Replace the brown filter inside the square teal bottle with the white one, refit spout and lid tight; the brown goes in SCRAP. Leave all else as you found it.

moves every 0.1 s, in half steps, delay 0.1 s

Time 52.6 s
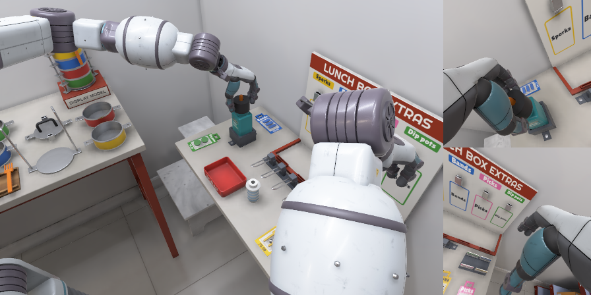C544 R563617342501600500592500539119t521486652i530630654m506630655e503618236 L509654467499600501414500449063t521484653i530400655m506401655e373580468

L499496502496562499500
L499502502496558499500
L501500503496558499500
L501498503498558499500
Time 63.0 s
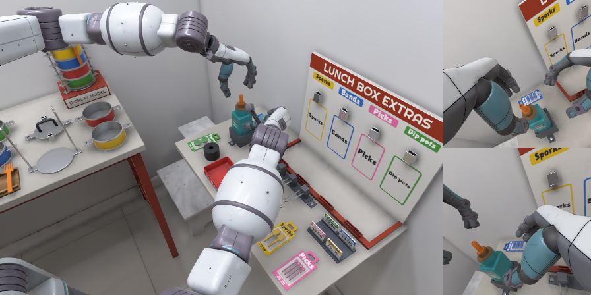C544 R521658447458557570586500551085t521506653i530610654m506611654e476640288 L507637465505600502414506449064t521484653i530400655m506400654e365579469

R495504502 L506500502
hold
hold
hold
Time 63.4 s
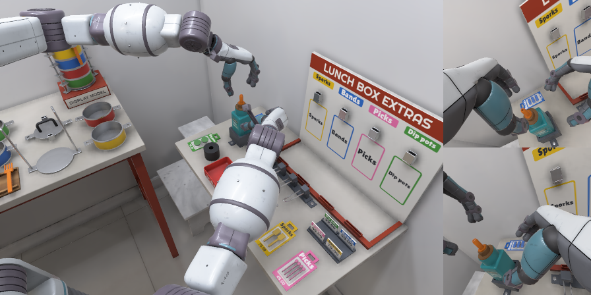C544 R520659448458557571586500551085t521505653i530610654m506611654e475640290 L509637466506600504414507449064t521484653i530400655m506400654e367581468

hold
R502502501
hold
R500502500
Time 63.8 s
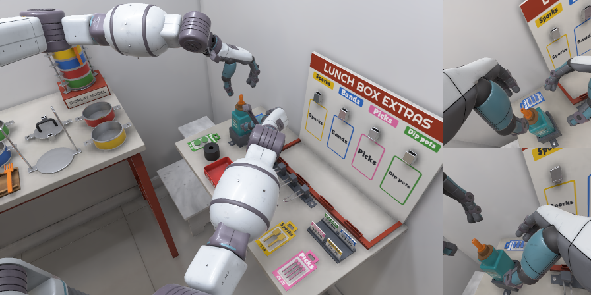C544 R520659448458557570586500551085t521505653i530610654m506611654e475640290 L509637466506600504414507449064t521484653i530400655m506400654e367581468

hold
hold
hold
R489512517 L500518500t500496500i500503500m500503500
R476524536e490498528 L499536502t500493500i500507500m500507500
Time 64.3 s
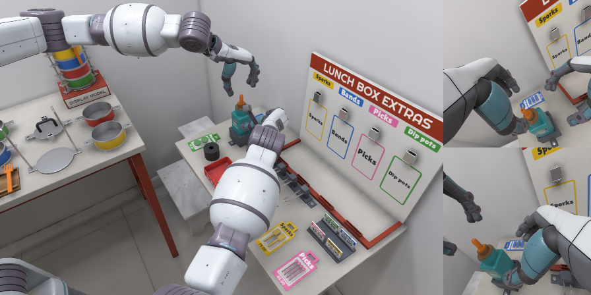C544 R520659448458557571586500551085t521505653i530610654m506611654e475640290 L509637466506600504414507449064t521484653i530400655m506400654e367581468

R465534551e499490533 L499548502t500490500i500510500m500510500
R466536554e512480532 L501544504t500490500i500511500m500510500
R470532549e514476531 L501538503t501493499i500505499m500502499
R476528538e511478527 L500530500t500502500i500502500m500501500
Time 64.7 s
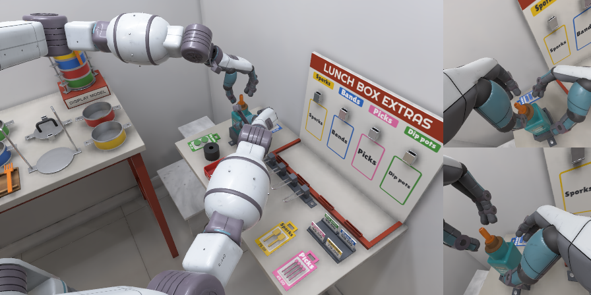C544 R512667459458557570586500551085t521505653i530610654m506611654e475638296 L508646467506600504414507449042t521473653i530411655m506411654e368584468

R483522528e511478521 L501524498t500501500i500501500m500502500
R486518522e512478519 L499522497t500499500m500500501
R486518521e508484518 L498524499t501485497i500509498m500504499
R489516519e504488518 L499520502t500499500i500501500m500501500
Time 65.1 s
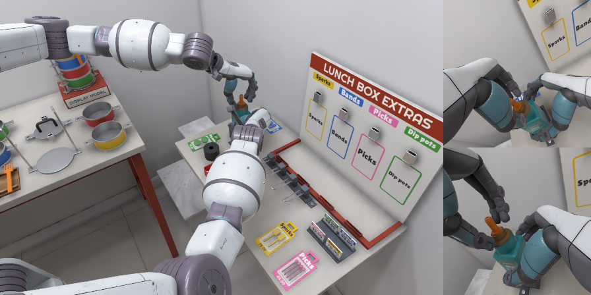C544 R509671464458557571586500551085t521505653i530610654m506611654e477633301 L509652466506600504414507449040t522472653i530413655m506411655e368586467

R493510512 L500512500t500500501i500501500
L502502501t499505502i500496501m500500501
Lt500503501
Lt500502500m500501500
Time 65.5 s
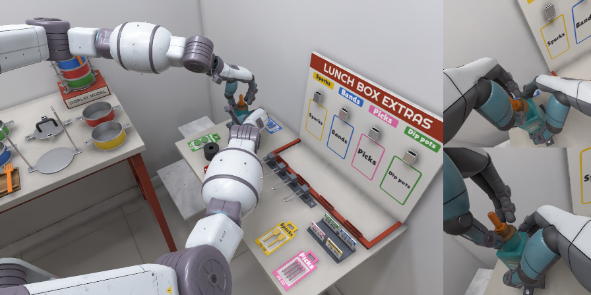C544 R507673467458557570586500551085t521505653i530610654m506611654e477632304 L509654467506600504414507449036t521470653i530415655m506413655e368587467

hold
hold
Rt500504500i500495500m500497500 Lt500495500i500504500m500504500
Rt500508500i500492500m500493500 Lt500491500i500507500m500507500
Rt500511500i500490500m500490500 Lt500496500i500510500m500510500
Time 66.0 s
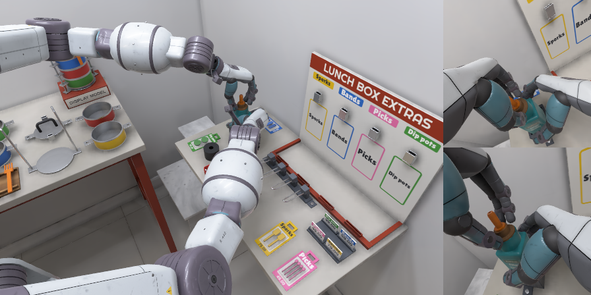C544 R507673466458557570586500551081t522507653i530608654m506609654e477632304 L509654467506600504414507449034t522470653i530416655m506415655e368587467

Rt500511500i500489500m500489500 Lt500502500i500511500
Rt500511500i500489500m500489500 Lt500494499i500502499m500501499
Rt500510500i500490500m500489500 Lt500492498m500499498
Rt500507500i500501500m500499500 Lt500487498i500502499m500502499
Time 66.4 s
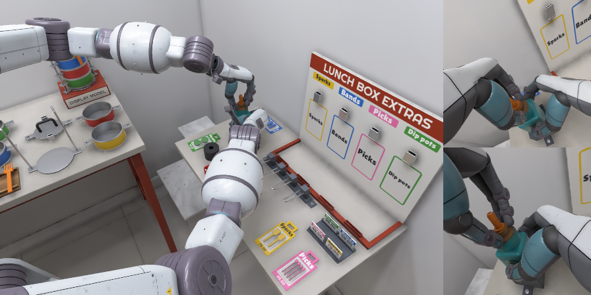C544 R507673466458557570586500551055t522520653i530595655m506596655e477632304 L509654466506600504414507449025t522468654i530424655m506421655e368587467

Rt500506499i500495499m500498499 Lt501489498i500505499
Rt501515497i500488498m500495498 Lt501490498m500505499
Rt502522495i500482497m500491497 Lt501490498i500505498m501506498
L500498500t501489497i500506498
Rt501524496i500481497m500489498 L500488500t501488497
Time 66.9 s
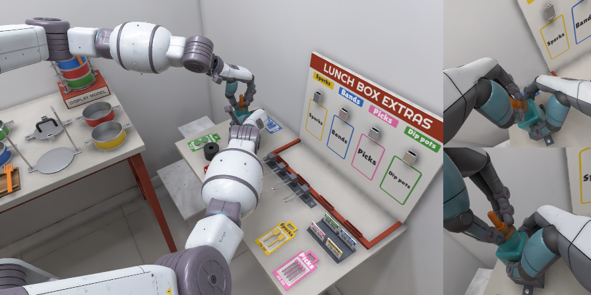C544 R507673466458557570586500551053t522522653i530595654m506596654e477632304 L509654466506600504414507449021t522463653i530424654m505420655e368587467

R500500500t501525495 L500474500t500487497i500506498m500507498
L502460501t501487497i499508498m500504499
L500454500t501486496i499509497m500504498
L500450500t501484496i499510497m500505498
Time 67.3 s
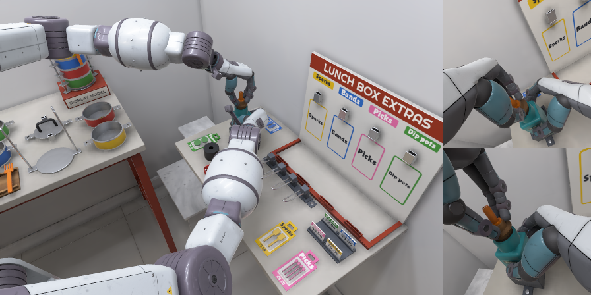C544 R507673467458557571586500551052t522521653i530594655m506594654e477632304 L509649467506600504414507449018t521462653i530424654m506422654e368585467

L500448500t502483495m500506498
L502444501t502482495i500511497
L500448500t502481495m501507498
L500458500t503480494i500512496
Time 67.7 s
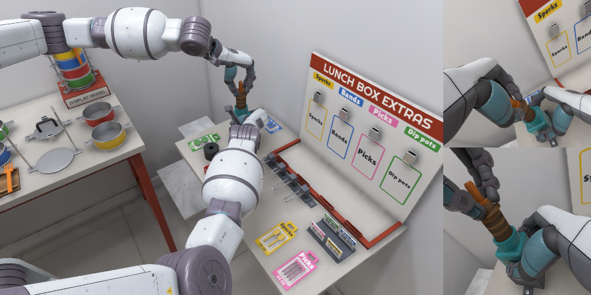C544 R507673467458557571586500551052t522521653i530594655m506594654e477632304 L509639467506600504414507449018t521462653i529425654m505422655e367582468

L500470500e501484504
Lt503479493i499513495m500508497
hold
Lt503477492i499514495
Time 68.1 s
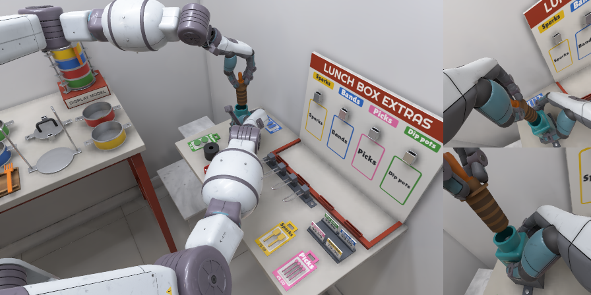C544 R507673466458557571586500551052t522521653i530594655m506594654e477632304 L509632467506600504414507449017t521461653i530425654m506423655e367579469

hold
Rt501513498i500491499m500495499 Lt504475492i500515495m501508497
R500500500499502502500t500501500i500499500m500499500e506494500
Rt500499500i500501500m500501500e509494499
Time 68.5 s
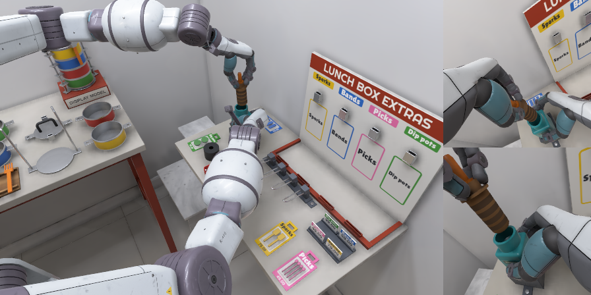C544 R507673466458557571586500551053t522521653i530594655m506595655e477632304 L508632466506600504414507449016t521461653i529426654m506423655e367579469

hold
Rt501500500i500501500m500501500 L500500500
Rt500499500i500501500m500501500
Rt500495500i500505500m500505500
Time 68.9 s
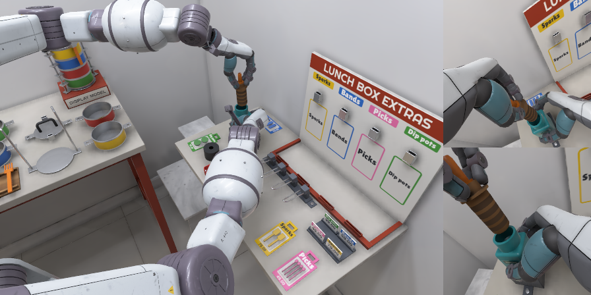C544 R507673466459557571587501550056t521519653i530596655m506596655e478631304 L509632466506600504414507449016t521461653i530426654m506423655e367579469

R500498500501498498500t500491500i500509500m500508500e511492498
R506492489t500490500i500510500m500510500e526484486
R516478474t500491500i500510500m500509500e539480467
R525462456e546480449
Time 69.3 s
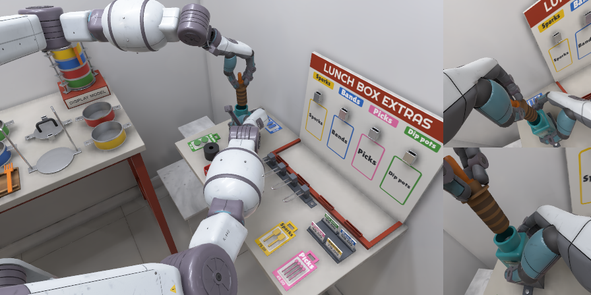C544 R508673466459558571586500551073t521511653i530604655m506604655e481630302 L508632467506600504414507449016t521461653i530426654m506423655e367579469

R533454439e548484432
R540444430 L495500485500502500500
R542440426 L488500464500508500500
R541440423 L478502439502512501500
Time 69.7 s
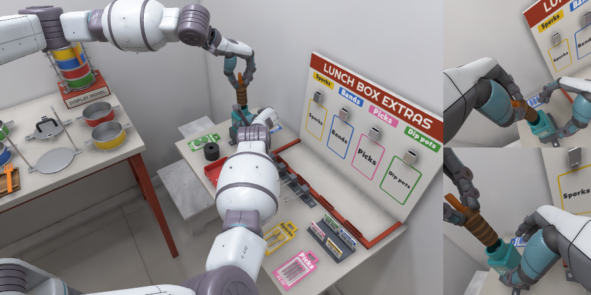C544 R515663454459558571586500550083t521506653i530610655m506610655e490627289 L508632465506600503414507450016t522461653i530426654m506423655e367579469

R541442423 L469508416502516501500t503478493i499513495
R541442421 L463514402501518503500t502483495i499510497m500506498
R541444421 L462518399501520503500
R542446419 L464526400501522503500t503480494i500512496m500507497
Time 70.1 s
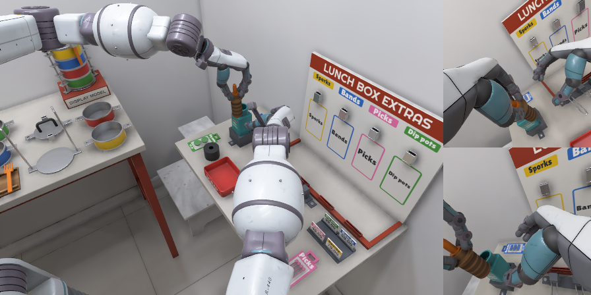C544 R524651438459558571586500550083t521506653i530610655m506610655e499623273 L503634449506600504409507459017t521461653i530425654m506423655e363579469

R542448419500498500500 L465534402501520503500t503482494i500511496m500506497e497510497
R542446419 L468546407501520503500t503480493i500512495m500507497e501516496
R540448419 L469562414501520503500t502481494i499511496m500506498e501524492
R540452419 L473576428501520503500t502482495i499510497e502532490
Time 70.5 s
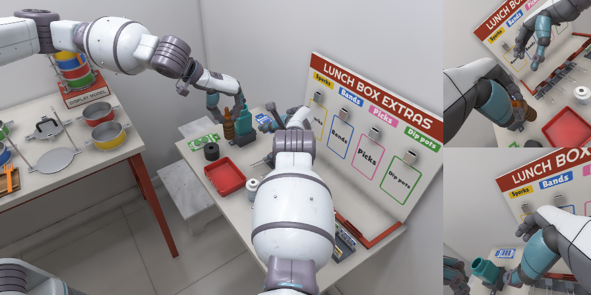C544 R533639421459558571586499550084t521506653i530610655m506610655e506616257 L496641428506600505404507474017t522461653i530425654m506423654e362582468

R541444421 L482580449502520501500e502532490
R539454423 L486582467501516503500e502530490
R539450427 L495558485499512502500t502483495
R533452438 L499530496500506500500t502480493i500513495m501507497
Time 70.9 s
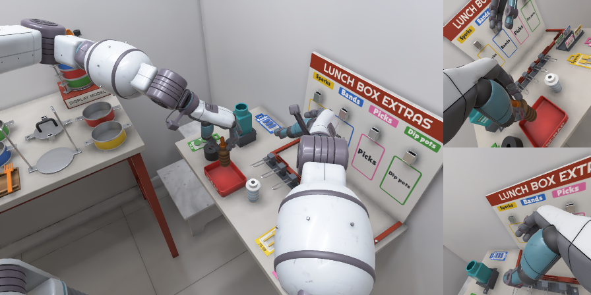C544 R542630404459558570586500550084t521506653i530610655m506610655e510608241 L491658416505600506401505488017t522461653i530425654m505423655e363589466

R521476454 L498518499t502482494i500512496m501506497
R511486474 Lt502483495i500511497m501506498
hold
L500500500
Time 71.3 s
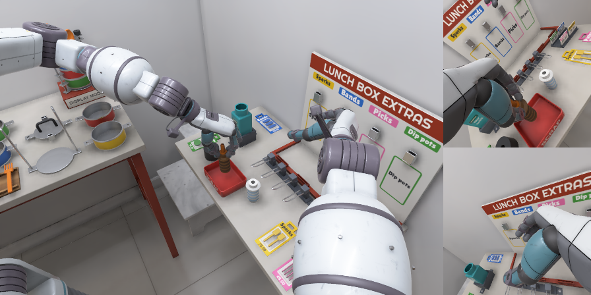C544 R547622393459558570586500551084t521506653i530610655m506610655e511602232 L491662415505600506401505490017t522461653i530425654m506423654e362590465

R499502502
hold
hold
hold
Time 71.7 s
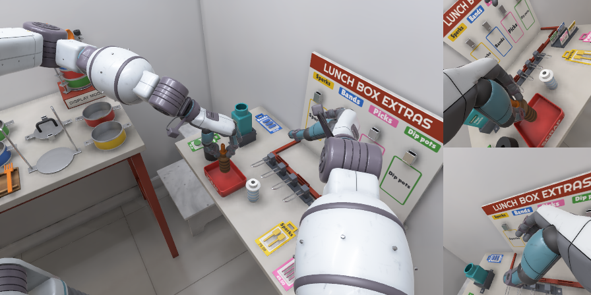C544 R548622393458558570586500551084t521506653i530610655m506610655e511602232 L491662415505600506401505490017t522461653i530425655m506423655e362590465

L500498500
hold
hold
hold
L498516499
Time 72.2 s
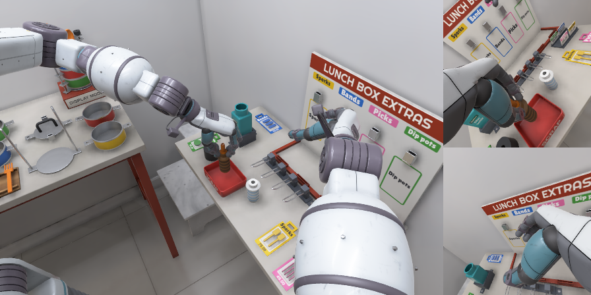C544 R548622393458558570586500551084t521506653i530610655m506610655e511602232 L491662415505600506401505490017t522461653i530425655m506423655e362590465

L498532499497502501500
L499542497
L500538500498500499500
L498532499
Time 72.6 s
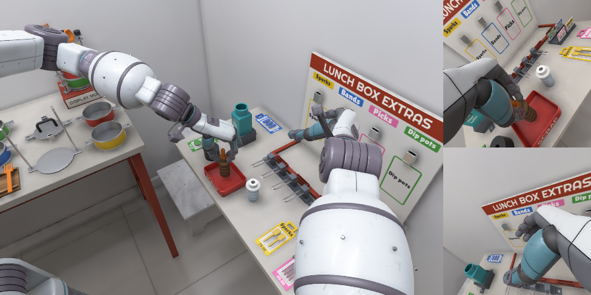C544 R548622393458558570586500551084t521506653i530610655m506610655e511602232 L491669415504600505401505491017t522461653i530425655m506423655e362592465

L498522499498500499500
L498518499
L500514500
hold
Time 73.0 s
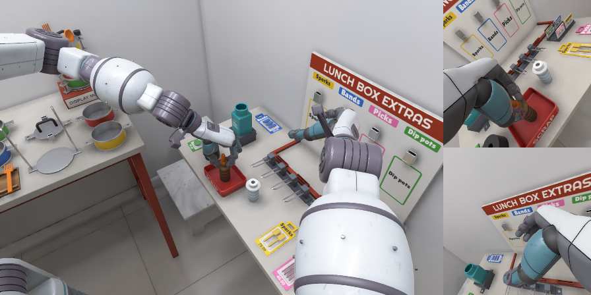C544 R548622393458558570586500551084t521506653i530610655m506610655e511602232 L491673415505600504401505491017t522461653i530425655m506423655e362594464

L500506500t502481494i499511495
Lt503478493i499513495m500507497
Lt503476492i499514495m500508497
R502496501 L502500501t504475492i499515495
hold
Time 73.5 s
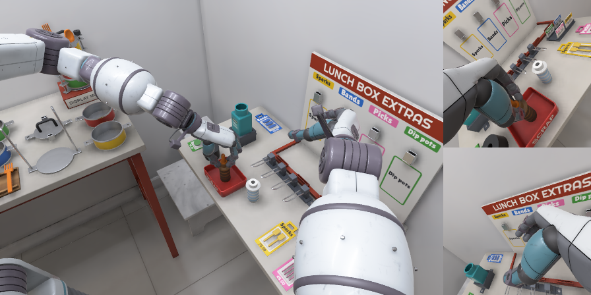C544 R547622393458558570586500551084t521506653i530610655m506610655e511602232 L491673415504600504401505491017t521461653i530426654m506423655e362595464

Lt504475491
hold
hold
L500502500500502500500t502484495i500510496m500506498
Lt500496499i500503499m500501499
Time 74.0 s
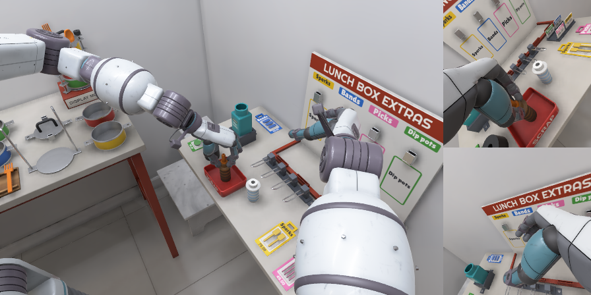C544 R548622393458558570586500551084t521506653i530610655m506610655e511602232 L491673415504600504401505491016t522460653i529425654m506423655e362595464

L502502501500502500500t500501500i500499500m500499500
hold
Lt500501500i500499500m500499500
Li500499500m500499500
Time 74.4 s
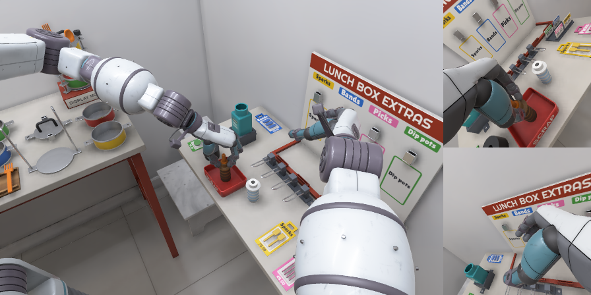C544 R548622393458558570586500551084t521506653i530610655m506610655e511602232 L491674415504600504400505492020t521463653i530424654m505421655e363594464

L499500502500498500500t500503500i500496500m500496500
L500496500t500507500i500491500m500492500
L500478500t500509500i500491500m500491500
L500458500500504500500t500506500m500495500
L500444500498508499500t500502500
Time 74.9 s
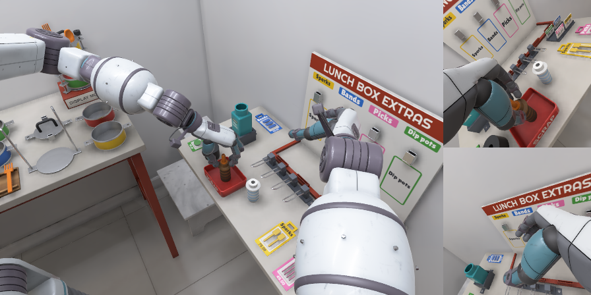C544 R548622393458558570586500551084t521506653i530610655m506610655e511602232 L491672415504600504400505491034t521469653i530416654m505414655e362594464

L501444496498510499500
L519454482498512499500
L540472461498518499500
L558494445498522499500
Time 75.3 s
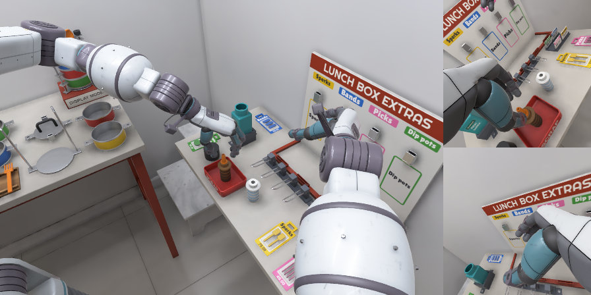C544 R547621393458558570586500551084t521506653i530610655m506610655e511602232 L493661413506600503400506498038t521471653i530413654m505412655e363589466

L568512435496524499500e574532482
L567520437496524499500e575530480
L559518443497524497500e569526480
L542516456499518497500
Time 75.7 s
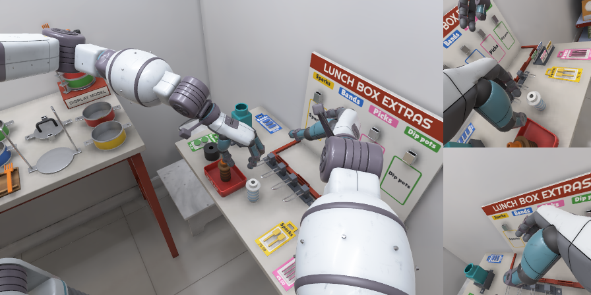C544 R548622393458558570586500551084t521506653i530610655m506610655e511602232 L507661401506600500401506516038t521471653i530413654m505412655e378595463

L529510472499510497500
L514504486498504499500
L504502495
hold
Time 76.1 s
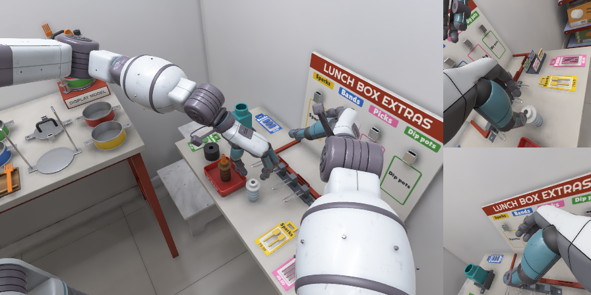C544 R548621393458558570586500551084t521506653i530610655m506610655e511602232 L514664394507600498403507525038t521471653i530413654m505412655e386599460

hold
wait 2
L498502499
L497504501
hold
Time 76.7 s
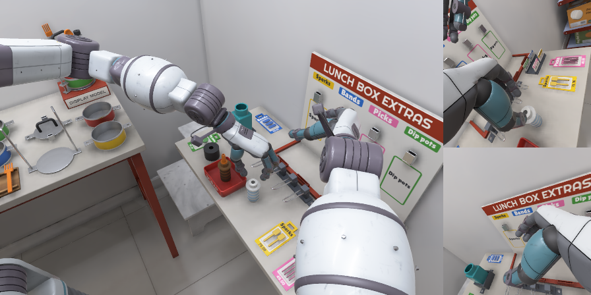C544 R548622393458558570586500551084t521506653i530610655m506610655e511602232 L513664394507600498403507524038t521471653i530413654m505412655e386599460

L500502500
hold
hold
L498518499
L498534499
